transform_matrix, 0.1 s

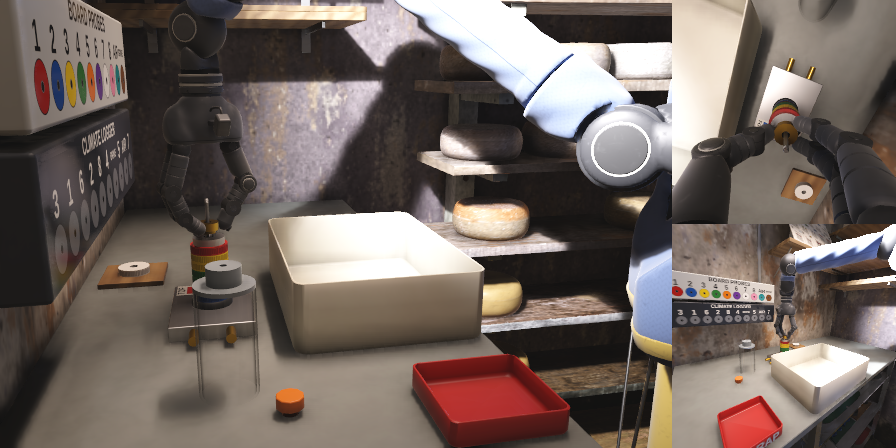R 525 -729 1014, -1 0 -100, 86 -50 -1, 21, tips 0 -22 176, 15 21 178, -15 22 178. Base. Camera 1162 -108 1222, -82 -52 -24, -53 85 -1
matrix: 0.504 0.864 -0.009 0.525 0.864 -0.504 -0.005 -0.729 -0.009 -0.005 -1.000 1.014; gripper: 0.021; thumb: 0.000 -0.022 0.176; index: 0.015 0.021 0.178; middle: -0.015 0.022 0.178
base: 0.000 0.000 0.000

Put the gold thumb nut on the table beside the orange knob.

matrix: 0.083 0.997 -0.007 0.525 0.996 -0.083 -0.007 -0.730 -0.008 -0.006 -1.000 1.015; gripper: 0.006; thumb: 0.000 -0.012 0.172; index: 0.015 0.014 0.176; middle: -0.015 0.013 0.175
